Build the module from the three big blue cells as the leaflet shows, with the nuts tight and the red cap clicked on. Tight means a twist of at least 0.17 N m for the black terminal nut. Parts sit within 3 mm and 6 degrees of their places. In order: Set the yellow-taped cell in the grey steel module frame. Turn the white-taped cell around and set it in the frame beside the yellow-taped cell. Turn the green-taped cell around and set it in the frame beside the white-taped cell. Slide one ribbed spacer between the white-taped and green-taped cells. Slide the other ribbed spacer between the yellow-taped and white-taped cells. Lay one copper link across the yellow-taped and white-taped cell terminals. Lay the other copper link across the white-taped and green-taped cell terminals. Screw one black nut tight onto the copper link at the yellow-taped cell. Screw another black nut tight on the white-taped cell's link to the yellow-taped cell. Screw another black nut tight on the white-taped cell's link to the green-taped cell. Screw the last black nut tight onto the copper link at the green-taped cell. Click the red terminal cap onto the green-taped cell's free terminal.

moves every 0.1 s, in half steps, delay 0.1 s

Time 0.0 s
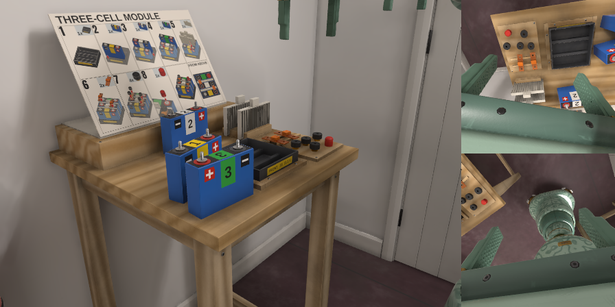C522 R612507500500600499589500545110e683455512 L543518455500600500411500455110e536478384

hold
R506502501 L509504503500506500500
R515504503 L520510509500518500500
R530510511500502500500 L535518516500532500500e495502519
R550518518500504500500 L551526522500544500500e493506528
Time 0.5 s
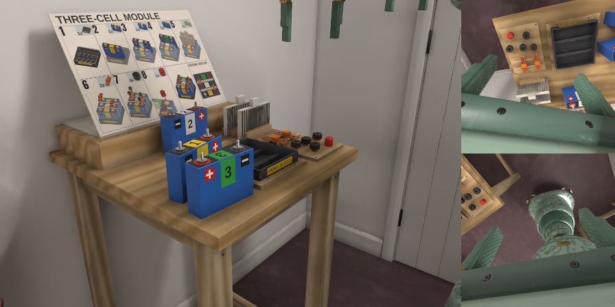C522 R615508501500600499589500545110e686455514 L547520456500600500406500467110e536478386

R569526524500506500500 L559532526500550500500e494498534
R582530530500506500500 L562534528500554500500
R591532533500506500500 L562534528500554500500
R593534532500506500500 L559532526502554498500
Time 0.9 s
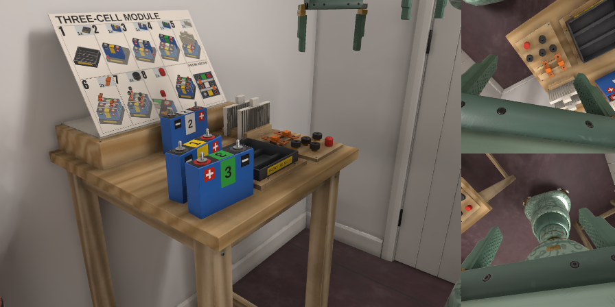C522 R631515507499600499591501541110e702457522 L559528462499600499400499505110e535477395

R589534531500506498500 L557532526502552498500
R589534531500506498500 L557532524502552500500
R591534531500506498500 L549526522500544500500
R591532531502506500500 L535516516500530500500
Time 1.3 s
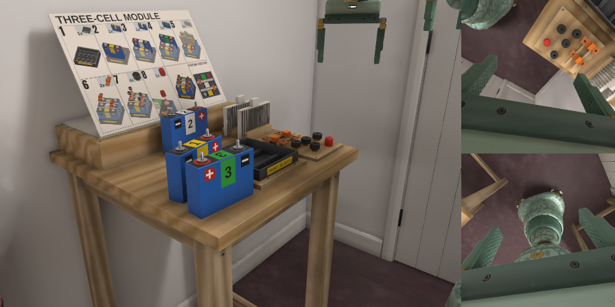C522 R650522514499600499593501537110e721462527 L571534468500600500409500540110e535476406

R591532531502506498500 L519510507500516498500
R591532531500506498500 L506504501
R589534531500506498500 L500500500502500500500
R589534531500508500500
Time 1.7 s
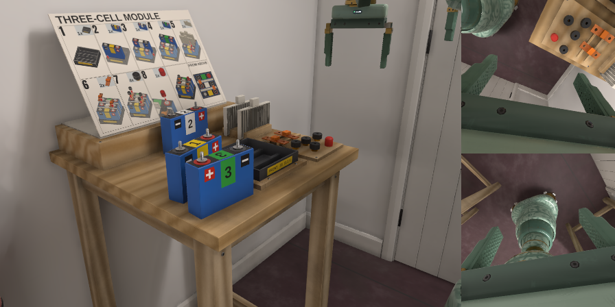C522 R669530520500600500594501533110e741469526 L573536469500600500412500547110e535477408

R578528529 L502498498500500500500
R563522523502504498500
R541514515502504498500
R524508508 L498500500
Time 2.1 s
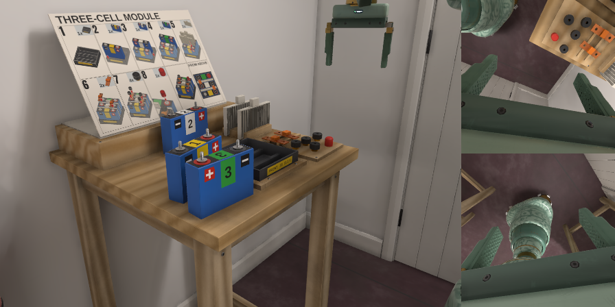C522 R683535525500600500596500529110e755474522 L573535469500600500412500547110e535477408

R511502504
hold
R500500500
hold
hold
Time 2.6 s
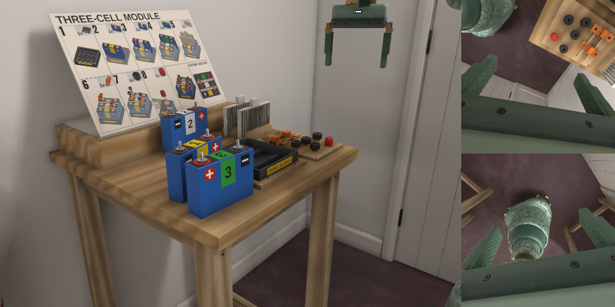C522 R685536526500600500596500529110e756475521 L573536469500600500412500547110e535477408

B501503502
B503510506
B506520512
B508530517
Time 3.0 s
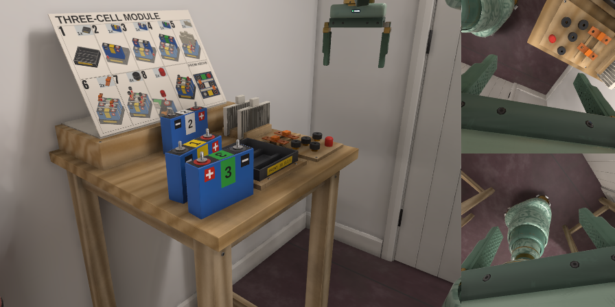C522 R679536525500600500595500531110e750475522 L569535467500600500411500546110e531477405

B510540523
B512548527
B514555532
B516561535
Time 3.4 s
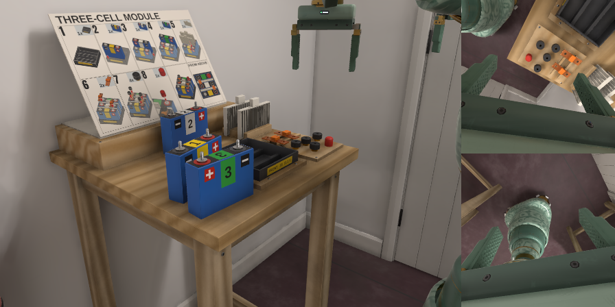C522 R651536521500600500592500538110e722475523 L545535454500600500408500539110e512477389

B517564537
B517566538
B516566538
B516566538
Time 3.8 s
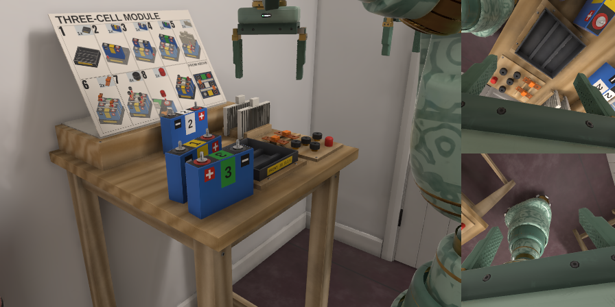C522 R610536511500600500588500548110e681475521 L513535433500600500404500528110e488477364

B516562536
B515559534
B513553531
B512545527
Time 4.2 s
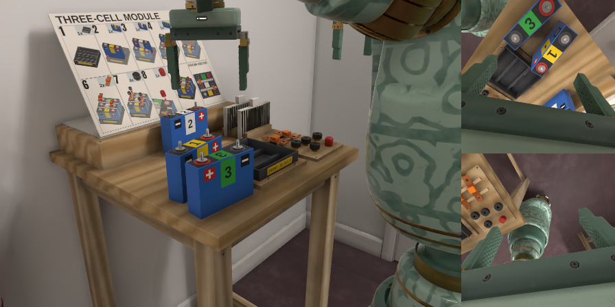C522 R575536498500600500582500557110e645475516 L487536410500600500402500518110e469477340

B510537521
B508528516
B505517510
B502507504
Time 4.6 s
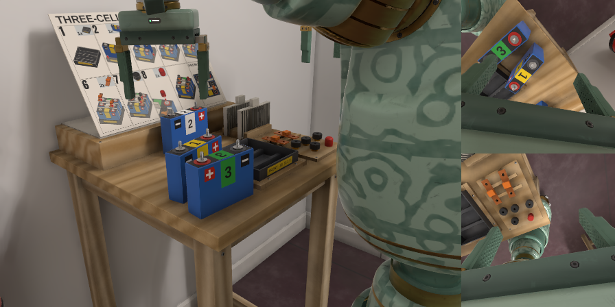C522 R559536490500600500579500561110e628475512 L474536398501600500401500513110e461477327

hold
hold
hold
hold
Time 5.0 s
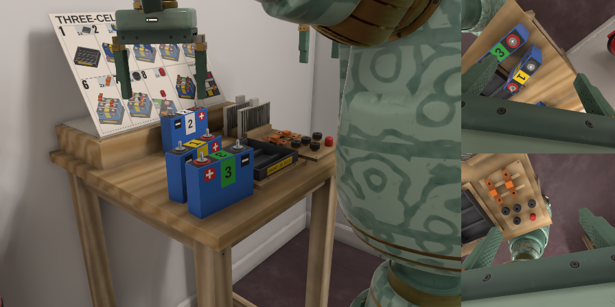C522 R559536490500600500579500561110e628475511 L475535398500600500401500513110e461477327

hold
hold
hold
hold
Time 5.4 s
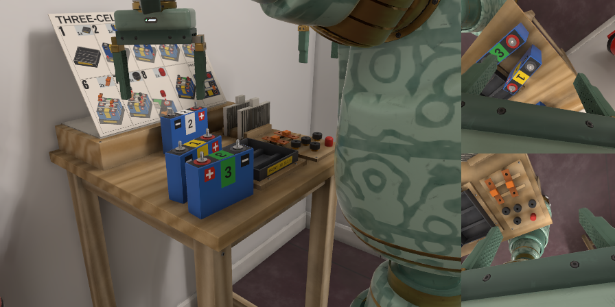C522 R559536490500600500579500561110e628475511 L475536398500600500401500513110e460477327

hold
E492500
E470500
E438500
E404501
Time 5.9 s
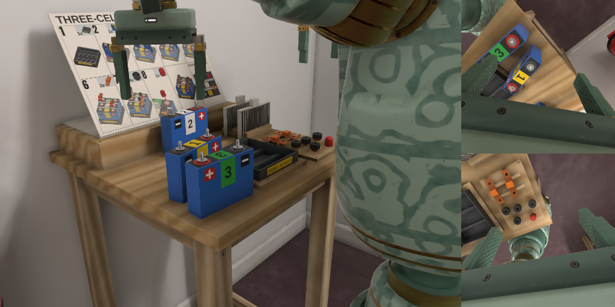C522 R559536490500600500579500561110e628475511 L475536398500600500401500513110e460477327

E378501
E365501
E368501
E385501
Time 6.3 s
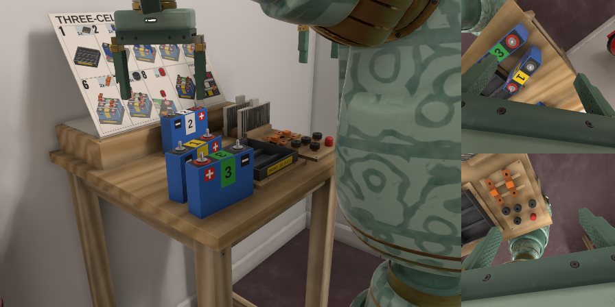C522 R559536490500600500579500561110e628475511 L475536398500600500401500513110e460477327

E416500
hold
hold
hold
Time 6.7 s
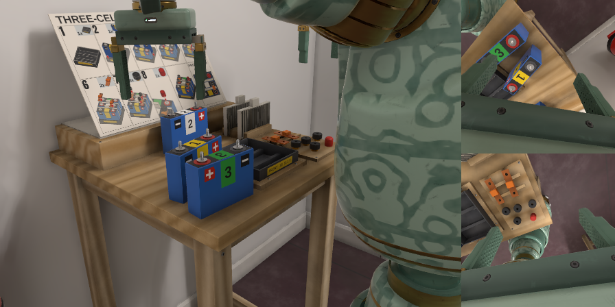C522 R559536490500600500579500561110e628475511 L475536398500600500401500513110e460477327

hold
hold
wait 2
L505506509500506500460
L510514520500514500460
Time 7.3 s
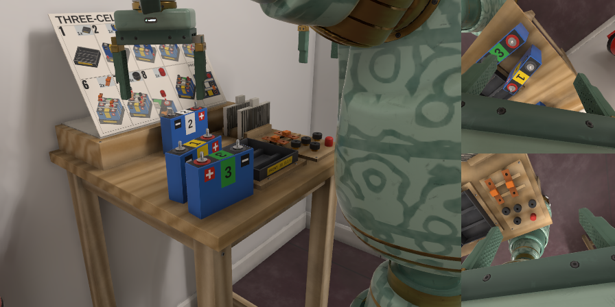C522 R559536490500600500579500561110e628475511 L475536398500600500401500513109e460477328

L518524538500522500460
L523534552500530500484
L528542564500538500500
L530548568501542499500
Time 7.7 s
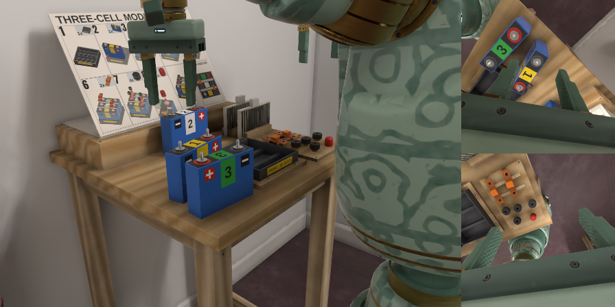C522 R559536490500600500579500561110e628475511 L479542407500600499405500531054e457478341

L527550559503538500500
L523552549503532500500
L513544529503518500500
L505532509
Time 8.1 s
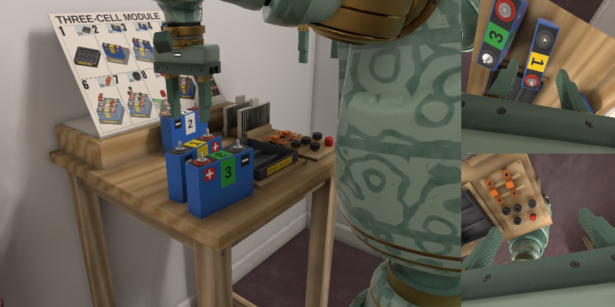C522 R559536490500600500579500561110e627475511 L484553419500600500416500554054e456485354

L503518500
L501506499
hold
hold
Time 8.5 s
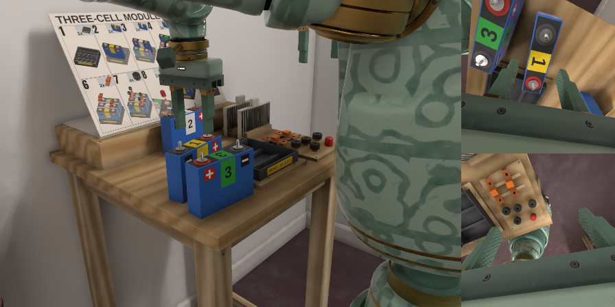C522 R559536490500600500579500561110e628475511 L484556419500600500416500555054e456486354

L499512499
L499528499
L499536499
L500538500
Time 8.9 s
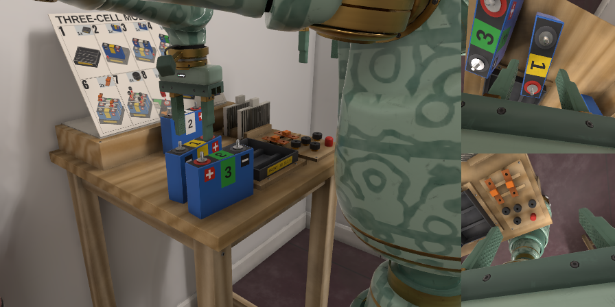C522 R559536490500600500579500561110e628475511 L484561419500600500416500555054e455490355

L500534500
L501528499
L501514499
hold
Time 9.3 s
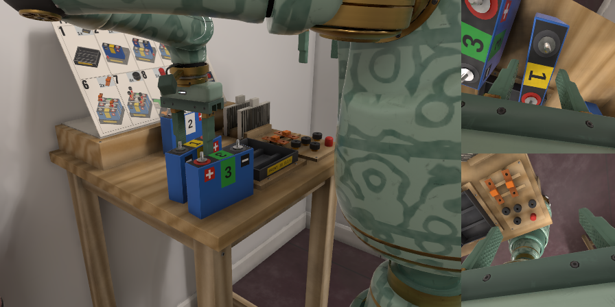C522 R559536490500600500579500561110e628475511 L484567419500600500416500555054e455493355

L500500500
L500500500500502500460
L500500500500502500460
L500498500500500500460
L500498500500500500490
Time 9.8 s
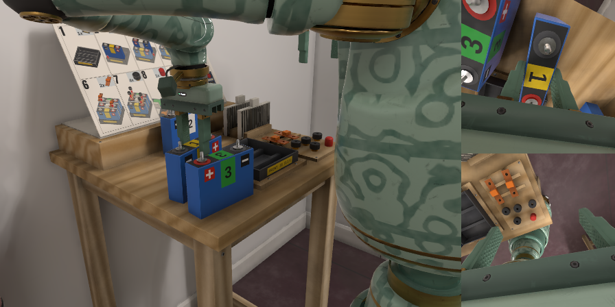C522 R559536490500600500579500561110e628475511 L484567419500600500417500555036e455493355

L500496500500500500490
L500480500500500500490
L500458500
L506430503
L512406508
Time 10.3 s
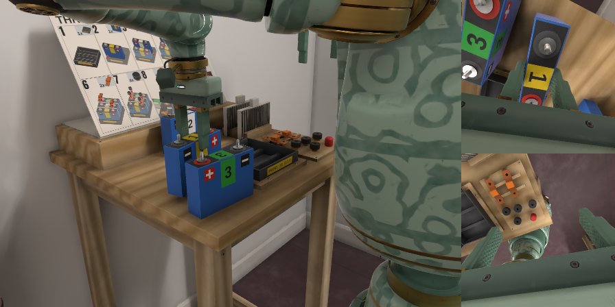C522 R559536490500600500579500561110e628475511 L484560419500600500417501555036e456489355

L532408523501504501500
L552426536501506501500
L573452550500510500500
L580474557500510500500
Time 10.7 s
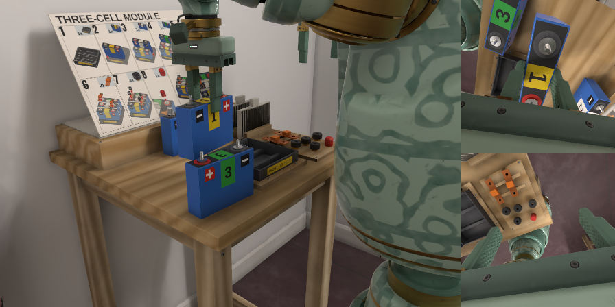C522 R559536490500600500579500561110e627475511 L493545426500600500419500559036e459478364

L585490558500510500500
L588492552500512500500
L592494535500512500500
L591500517501510499500
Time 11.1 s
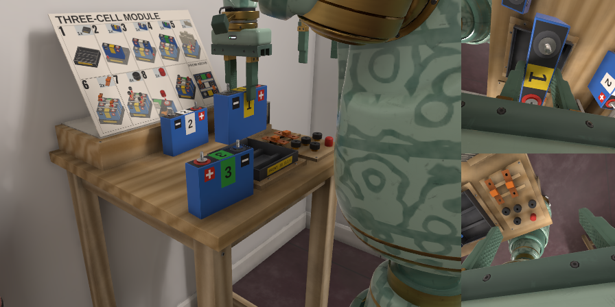C522 R559536490500600500579500561110e627475511 L512545437500600499424500565036e467475383

L571522500501508499500
L544544489
L519548488500502500500
L506536495
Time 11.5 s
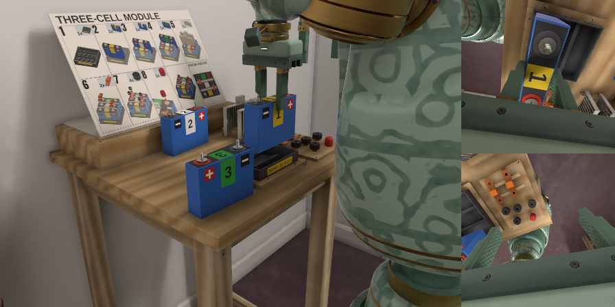C522 R559536490500600500579500561110e628475511 L522553437500600500427500568036e470480391

L501516499
hold
hold
hold
hold
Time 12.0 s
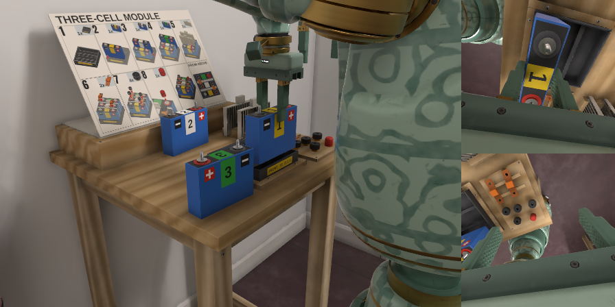C522 R559536490500600500579500561110e628475511 L522556437500600500427500568036e470482391

hold
hold
L501492499
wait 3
L501496499
L501500501
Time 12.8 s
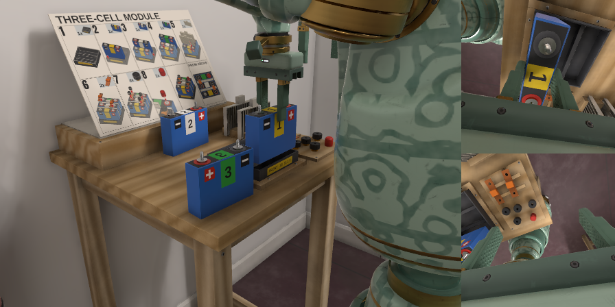C522 R559536490500600500579500561110e628475511 L522556437500600500427500568036e470481391

L503502506
L501502504501500499500
L501504501
L501504499
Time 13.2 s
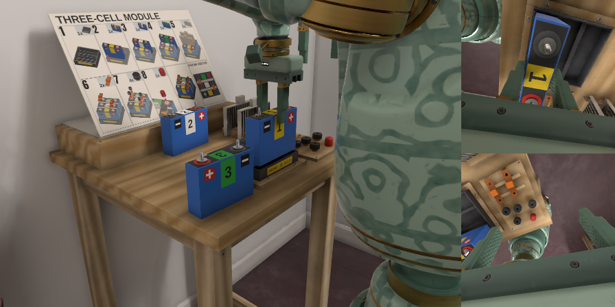C522 R559536490500600500579500561110e628475511 L523558438500600500427500568036e470483392

L501504499
L501504499
L501504499
L503504500
